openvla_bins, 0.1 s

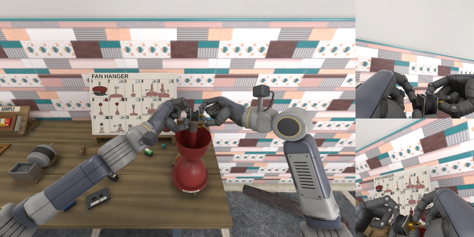R 68 -5 504, -87 36 35, -1 -71 70, 2, tips 16 35 106, 21 58 107, 6 45 63, -10 43 56, -22 42 51. L 37 -7 511, 83 11 54, 1 98 -21, 5, tips 19 -32 106, 20 -60 108, 6 -45 62, -10 -43 56, -22 -42 51. Base. Head 0 36. Camera 1380, 0 -81 -59

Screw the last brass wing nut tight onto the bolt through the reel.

128 128 128 128 128 128 0 128 128 128 128 130 129 128 128 128 128 128 128 128 128 128 128 128 128 128 128 128 0 128 128 128 128 128 128 128 128 128 128 128 128 128 128 128 128 128 128 128 128
